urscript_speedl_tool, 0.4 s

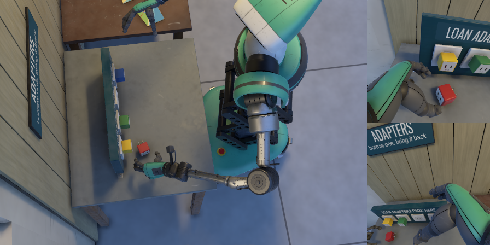R -140 1660 959, -10 67 -73, -99 -3 12, 96, tips 15 -12 123, 21 106 124, 4 106 125, -13 107 122, -28 104 102. L -122 1994 548, -27 73 63, 92 0 39, 74, tips 15 -2 124, 24 -91 125, 7 -91 125, -10 -40 66, -21 -39 59. Base. Camera 2073, 2 94 33, 100 -2 0

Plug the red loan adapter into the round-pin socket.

speedl(in_tool([0.000, 0.000, 0.000, 0.00, 0.00, 0.00]), a=5) # right
rq_move(0) # right
set_thumb([0.000, 0.000, 0.000]) # right
set_index([0.000, 0.000, 0.000]) # right
set_middle([0.000, 0.000, 0.000]) # right
set_ring([0.000, 0.000, 0.000]) # right
set_little([0.000, 0.000, 0.000]) # right
speedl(in_tool([-0.003, 0.003, 0.099, 0.04, -0.02, -0.07]), a=5) # left
rq_move(99) # left
set_thumb([0.000, -0.022, 0.000]) # left
set_index([0.001, 0.021, 0.001]) # left
set_middle([0.000, 0.022, 0.000]) # left
set_ring([0.000, 0.000, 0.000]) # left
set_little([0.000, 0.000, 0.000]) # left
set_base([0.000, 0.000, 0.000])
